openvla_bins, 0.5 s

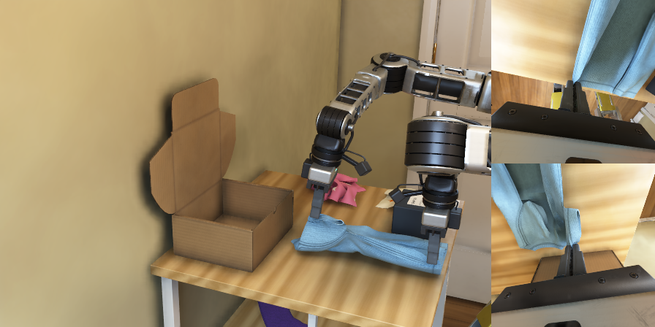R 155 106 1302, -13 92 38, -31 32 -89, 2. L 390 195 1230, 1 94 33, 41 -31 86, 3. Base. Camera 652, 0 -94 -34

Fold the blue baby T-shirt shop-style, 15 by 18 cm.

140 124 154 127 136 130 7 132 129 137 128 128 128 4 128 128 128
